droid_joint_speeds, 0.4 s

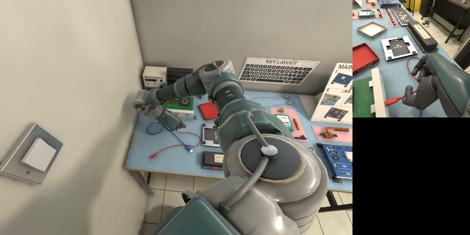R joints 64 45 -100 78 -102 105 47, 415 -351 64, 2 -50 -87, -100 -4 0, 15, tips 17 26 107, 17 67 108, 7 43 74, -10 40 66, -21 39 59. Torso joints 809. Base. Head -42 55. Camera 107 -53 719, 42 -38 -82, -67 -74 0

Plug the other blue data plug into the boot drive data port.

[-0.10, 0.08, 0.17, -0.16, 0.37, 0.00, 0.37, 0.85, 0.000, 0.000, 0.000, 0.000, 0.000, 0.000, 0.000, 0.000, 0.000, 0.000, 0.000, 0.000, 0.000, 0.000, 0.000, 0.000, 0.000, 0.000, 0.000, 0.00, 0.00]
